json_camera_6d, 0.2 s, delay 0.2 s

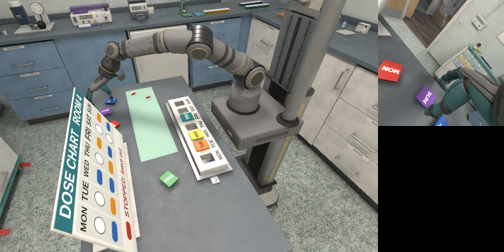R -358 -98 834, 1 75 66, -91 28 -30, 61, tips 13 2 105, 18 76 105, 4 76 105. Base. Camera 536, -2 -74 -67
{"arm": {"position": [-0.358, -0.098, 0.834], "rotation": [0.413, 0.603, -0.683, -0.911, 0.279, -0.304], "gripper": 0.061, "thumb": [0.013, 0.002, 0.105], "index": [0.018, 0.076, 0.105], "middle": [0.004, 0.076, 0.105]}, "base": [0.000, 0.000, 0.000]}

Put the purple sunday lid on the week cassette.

{"arm": {"position": [-0.358, -0.067, 0.860], "rotation": [0.413, 0.602, -0.683, -0.911, 0.280, -0.303], "gripper": 0.045, "thumb": [0.013, 0.010, 0.105], "index": [0.018, 0.067, 0.105], "middle": [0.004, 0.068, 0.105]}, "base": [0.000, 0.000, 0.000]}
